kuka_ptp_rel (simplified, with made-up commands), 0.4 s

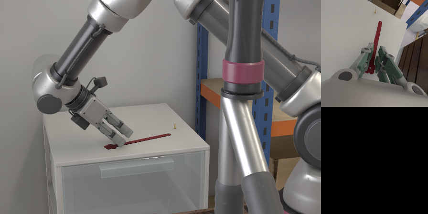R joints -55 43 98 -34 74 150, 709 224 30, 18 -68 -71, -97 -25 0, 16. Camera -543 482 503, 92 -27 -30, -28 -96 0

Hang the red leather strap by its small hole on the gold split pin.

PTP_REL {A1 -0.01, A2 -1.16, A3 0.02, A4 0.18, A5 0.94, A6 -0.64}
GRIP(11.7)
